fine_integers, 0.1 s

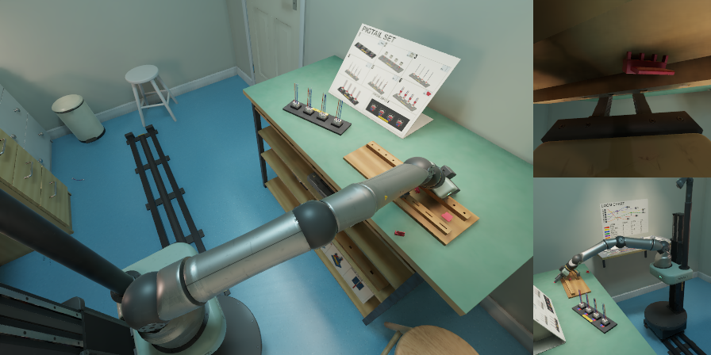R 928 -103 21, 77 -19 -61, 24 97 0, 36. Base. Camera 223 -265 697, 26 58 -77, 87 -49 -8
92832,-10292,2087,2763,22145,-1333,3596,0,0,0

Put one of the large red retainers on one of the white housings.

93025,-10348,1668,2762,22130,-1337,3595,1,-2,0
